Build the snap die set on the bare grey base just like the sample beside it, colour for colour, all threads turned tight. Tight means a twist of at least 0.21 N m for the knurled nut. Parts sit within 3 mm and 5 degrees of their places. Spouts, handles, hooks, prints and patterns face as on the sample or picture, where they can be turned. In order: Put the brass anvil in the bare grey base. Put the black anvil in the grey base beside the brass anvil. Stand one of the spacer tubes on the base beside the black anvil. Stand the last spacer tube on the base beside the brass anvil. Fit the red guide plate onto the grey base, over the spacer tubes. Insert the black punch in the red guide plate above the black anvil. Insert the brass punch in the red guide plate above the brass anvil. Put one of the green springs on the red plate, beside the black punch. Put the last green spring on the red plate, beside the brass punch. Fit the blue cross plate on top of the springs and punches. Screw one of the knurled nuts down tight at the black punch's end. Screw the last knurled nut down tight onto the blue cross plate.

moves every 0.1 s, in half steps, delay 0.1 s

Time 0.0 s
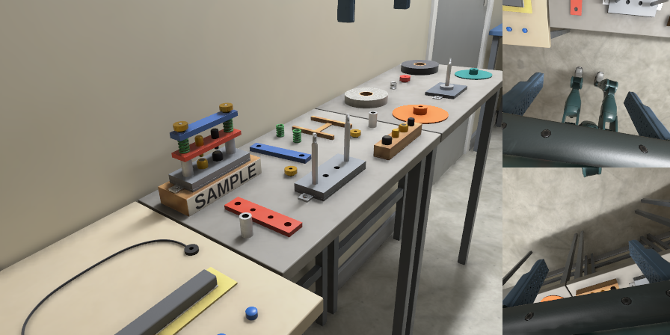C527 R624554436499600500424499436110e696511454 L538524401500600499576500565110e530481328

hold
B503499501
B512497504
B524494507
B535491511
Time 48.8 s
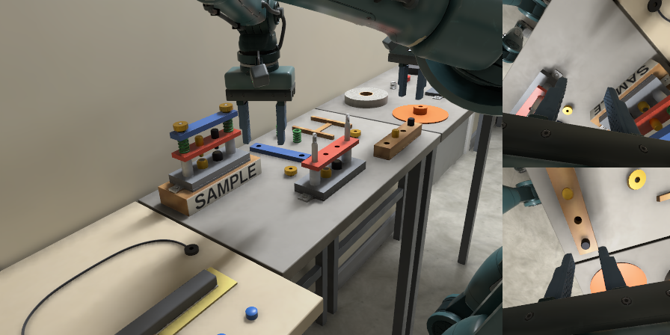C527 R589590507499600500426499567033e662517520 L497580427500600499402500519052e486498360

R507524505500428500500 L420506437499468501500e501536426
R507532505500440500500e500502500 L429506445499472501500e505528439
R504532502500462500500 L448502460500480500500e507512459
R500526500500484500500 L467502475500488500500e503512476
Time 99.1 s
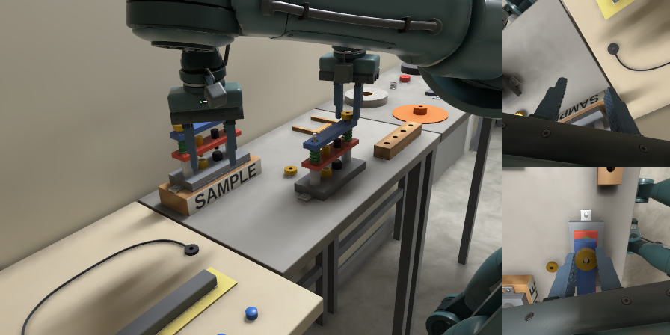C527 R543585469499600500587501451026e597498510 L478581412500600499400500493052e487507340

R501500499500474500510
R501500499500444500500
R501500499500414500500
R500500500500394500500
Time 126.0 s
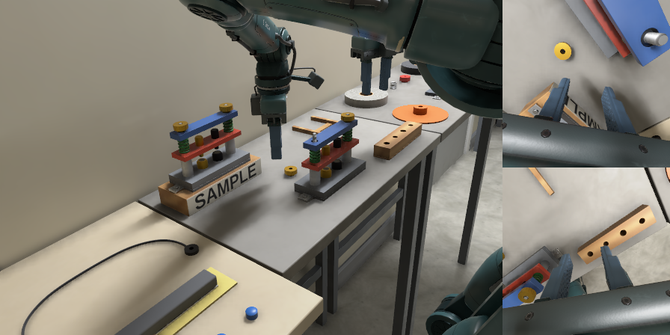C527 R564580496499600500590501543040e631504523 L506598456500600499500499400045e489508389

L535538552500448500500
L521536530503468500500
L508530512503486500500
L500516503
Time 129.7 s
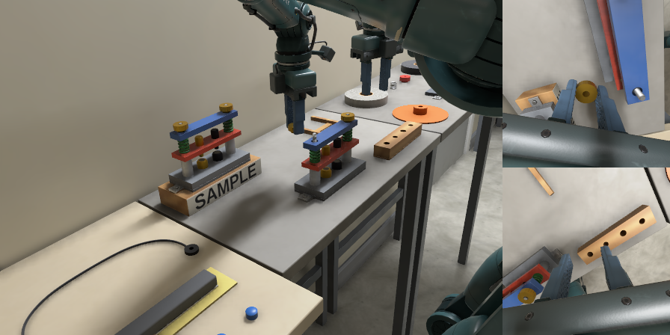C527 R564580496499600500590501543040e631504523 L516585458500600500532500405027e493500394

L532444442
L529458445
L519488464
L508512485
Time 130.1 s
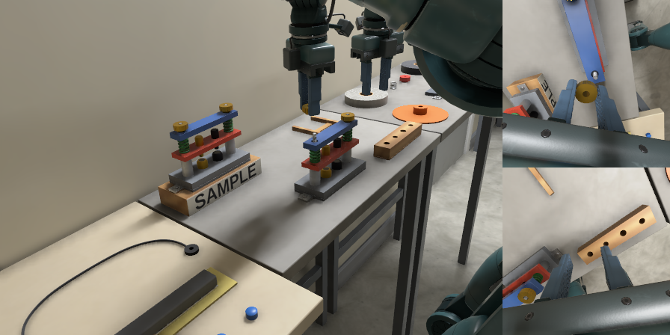C527 R564580496499600500590501543040e631504523 L522573447500600500532500405027e492491383

hold
L500506500
hold
hold
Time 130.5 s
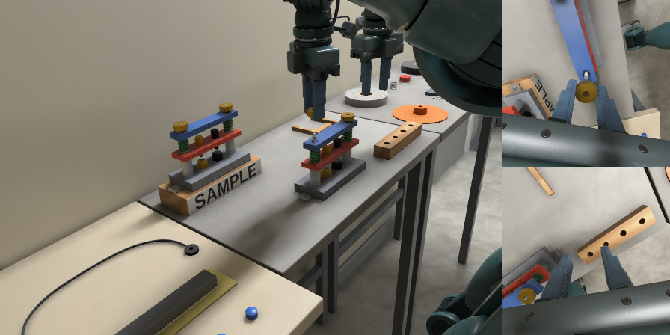C527 R564580496499600500590501543040e631504523 L523574445501600500532500405027e492492382

L500520500
L503538500
L503538500
L500528500
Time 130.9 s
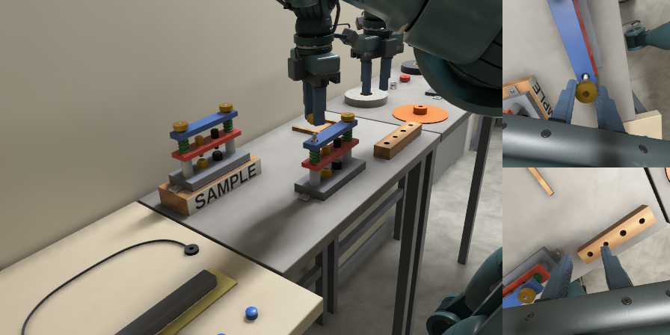C527 R564580496499600500590501543040e631504523 L523578444500600499532499405027e491494384

L499520499
L500514500
L501512501
L500512500
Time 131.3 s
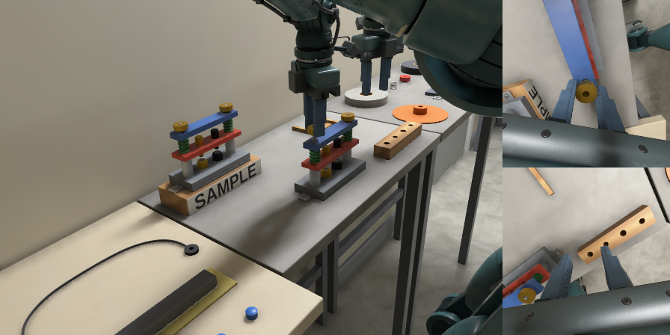C527 R564580496499600500590501543040e631504523 L523583444500600500532500405027e491496385

L500512500
L500510500
hold
hold
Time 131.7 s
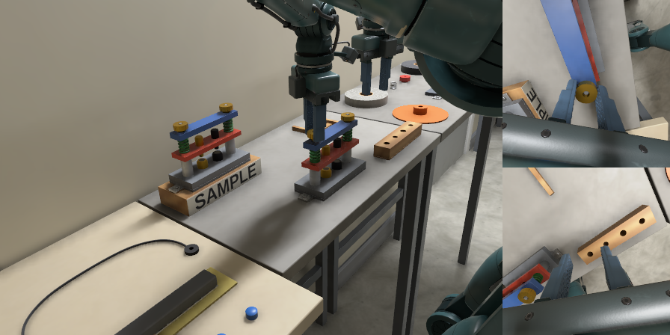C527 R564580496499600500590501543040e631504523 L523585445500600500532500405027e491497386

L501504499500524500500e501498501
L501502499500552500500
L501502499500580500500
L501502499500602500500
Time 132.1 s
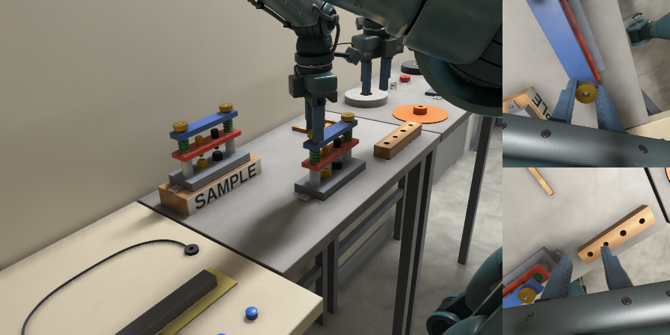C527 R564580496499600500590501543040e631504523 L523585445500600500515500401027e491497386

L501502499500614500500
L501502499500616500500
L501502499500616500500e495510494
L501502499500616500500
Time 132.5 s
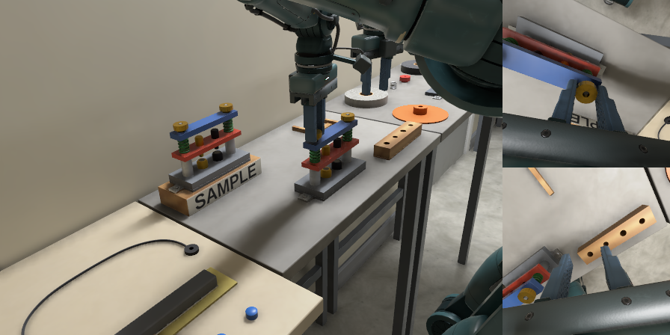C527 R564580496499600500590501543040e631504523 L523585444500600499440500420027e489501385

L501502499500616500500
L500502500500616500500
L500502500500616500500e496510498
L500502500500616500500
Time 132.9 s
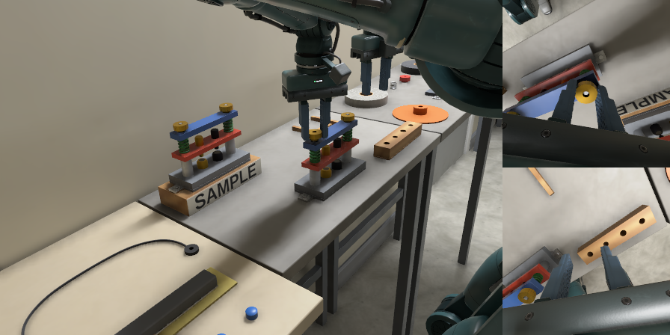C527 R564580496499600500590501543040e631504523 L523585444500600499400500492027e488504384

L500502500500616500500
L500502500500616500500
L500502500500616500500e497508497
L500502500500616500500
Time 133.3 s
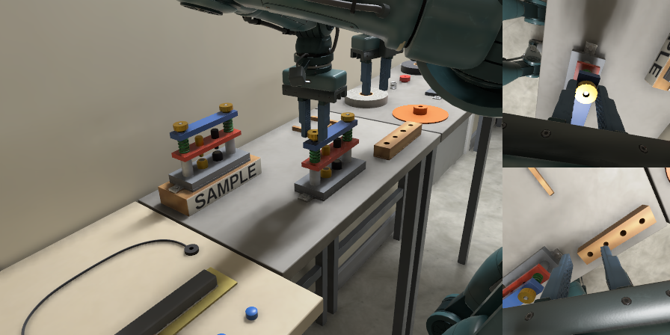C527 R564580496499600500590501543040e631504523 L523586444500600499429501571027e487506384

L500502500500616500500
L500502500500614500500
L500502500500614500500e500506503
L500502500500616500500
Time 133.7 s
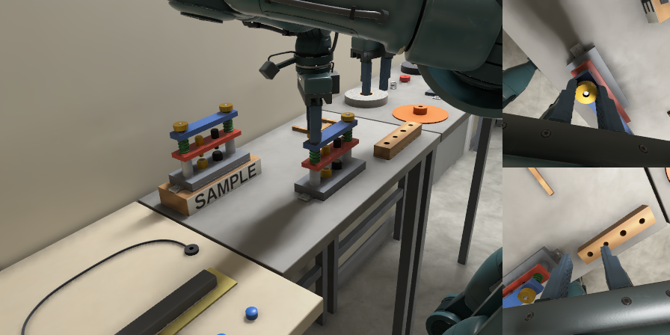C527 R564580496499600500590501543040e631504523 L523586445500600499506501600027e487508383

L500502500500616500500
L500502500500614500500
L500502500500614500500e499502499
L500502500500614500500
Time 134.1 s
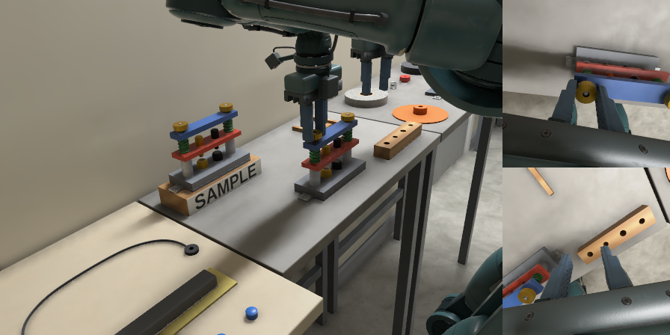C527 R564580496499600500590501543040e631504523 L523586445500600499580500560027e486510383

L500502500500616500500
L501502499500608500500
L500502500500568500500
hold
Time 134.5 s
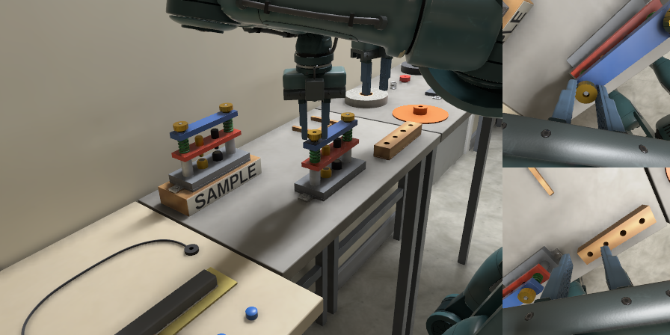C527 R564580496499600500590501543040e631504523 L523586445500600499600500491027e486511383

L500502500
hold
L500502500500496500510
L500502500500476500500
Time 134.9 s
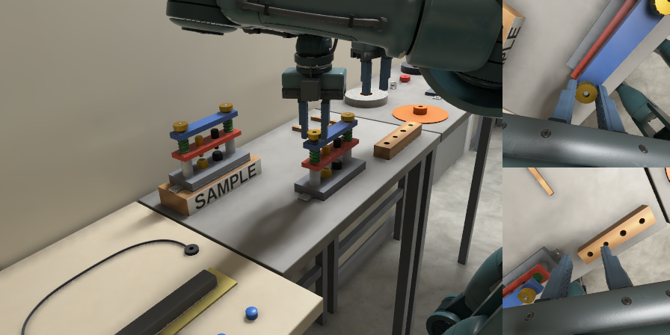C527 R564580496499600500590501543040e631504523 L523586445500600499596500471027e486511383

L500502500500448500500e503492503
L500500500500416500500
L500498500500394500500
L500500500500384500500
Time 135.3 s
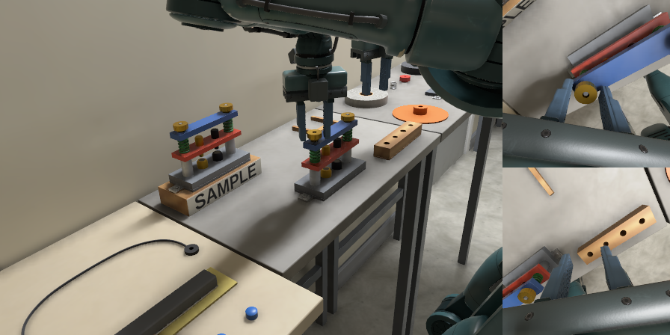C527 R564580496499600500590501543040e631504523 L523586445500600499598500518037e486510383

L500500500500382500500e501488499
L500500500500382500500
L500498500500382500500
L500500500500380500500
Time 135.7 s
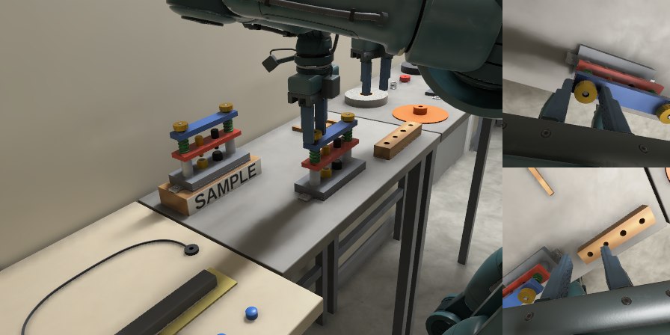C527 R564580496499600500590501543040e631504523 L523586445500600499559501581037e487509384

L500500500500380500500e503492503
L500500500500382500500
L500500500500382500500e503486500
L500500500500380500500
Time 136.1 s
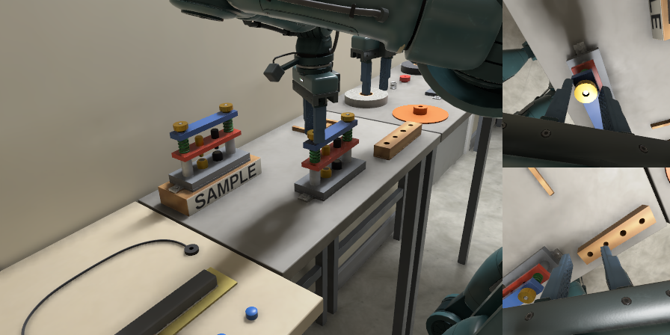C527 R564580496499600500590501543040e631504523 L523586445500600499464501593037e487507384

L500500500500380500500
L500500500500382500500
L501500499500382500500e504486502
L501500499500382500500
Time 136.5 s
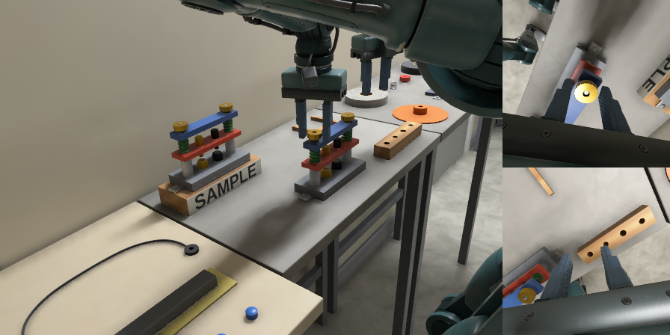C527 R564580496499600500590500543040e631504523 L523586445501600499405501531037e487506384

L500500500500380500500
L500500500500380500500
L500500500500382500500e507484505
L500500500500382500500
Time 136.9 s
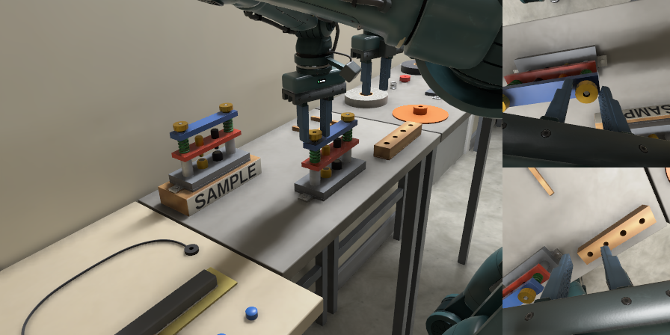C527 R564580496499600500590500543040e631504523 L523586445500600500416500446037e488503384

L500500500500382500500
L499500499500380500500
L500500500500380500500e508480506
L500500500500382500500
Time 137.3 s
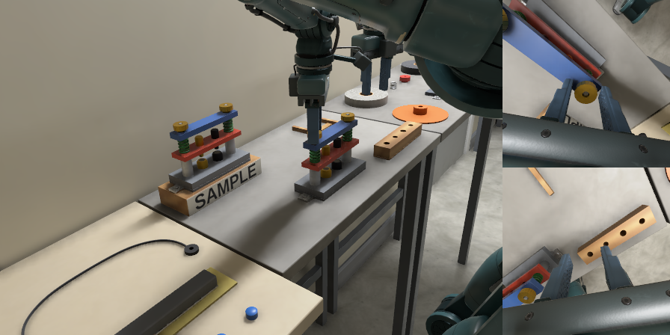C527 R564580496499600500590500543040e631504523 L523586444500600500489500401037e489500385

L500500500499390499500
L500500500499430499500
L500500500500474500500
L500500500
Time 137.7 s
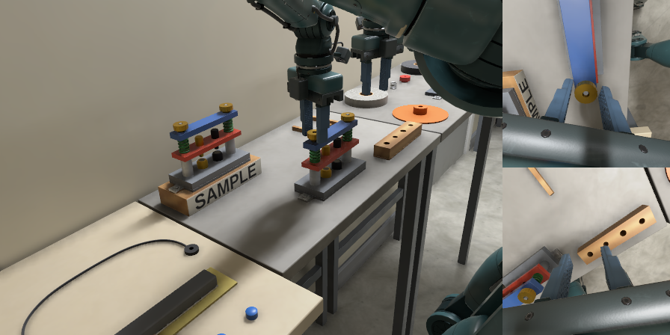C527 R564580496499600500590501543040e631504523 L523586444501600499549499413037e491497386

hold
L500500500500504500464
L500500500500526500500
L500500500500552500500
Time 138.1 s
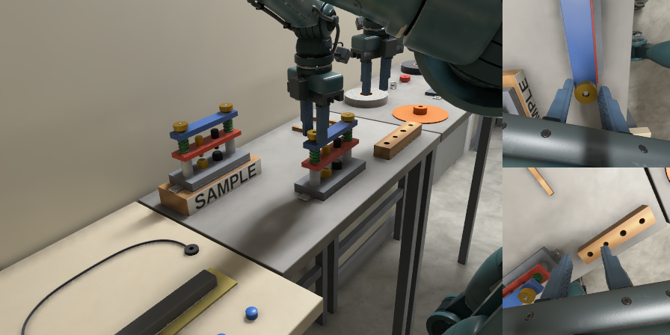C527 R564580496499600500590501543040e631504523 L523586444500600500548499412030e491497386

L500500500500582500500e496506496
L500500500500606500500
L500500500500616500500
L500500500500618500500
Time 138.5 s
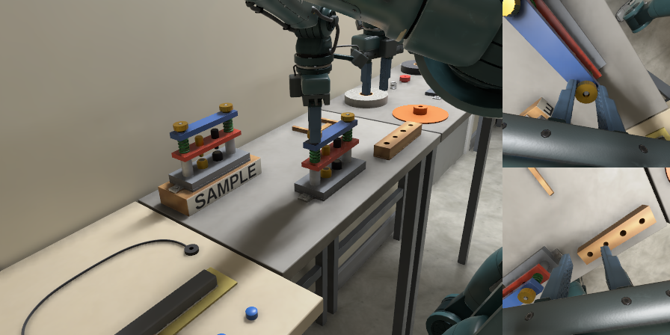C527 R564580496499600500590501543040e631504523 L523586445500600499485499401027e490499386

L500500500500620500500
L500500500500620500500e496510498
L500500500500618500500
L500500500500620500500
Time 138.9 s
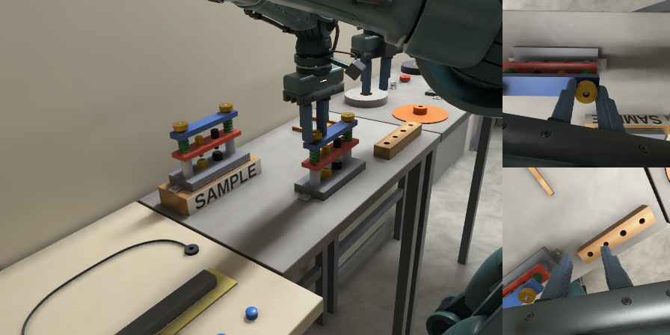C527 R564580496499600500590501543040e631504523 L523586444500600499414500449027e488502385

L500500500500620500500
L500500500500620500500e497508497
L500500500500618500500
L500500500500618500500
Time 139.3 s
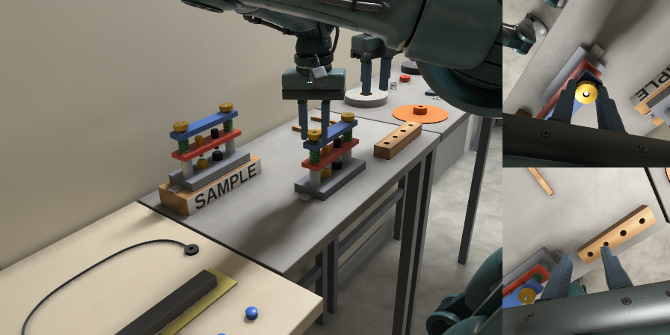C527 R564580496499600500590500543040e631504523 L523586444500600499406501535027e488505384

L500500500501620499500e497508497
L500500500501620499500
L500500500500618500500
L500500500500618500500
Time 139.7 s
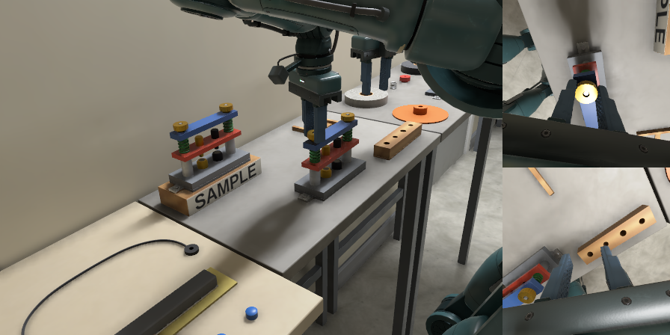C527 R564580496499600500590501543040e631504523 L523586444500600499468501595027e487507384

L501500499500620500500e497504497
L501500499500620500500
L501500499500620500500
L501500499500620500500
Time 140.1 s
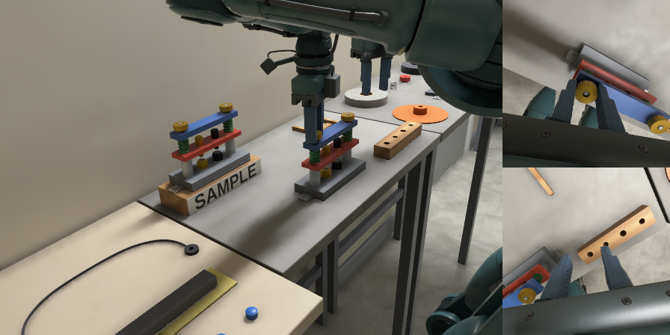C527 R564580496499600500590501543040e631504523 L523586445500600499553501585027e486509383

L501500499500618500500e499504499
L501500499500618500500
L501500499500620500500
L501500499500612500500e499504499
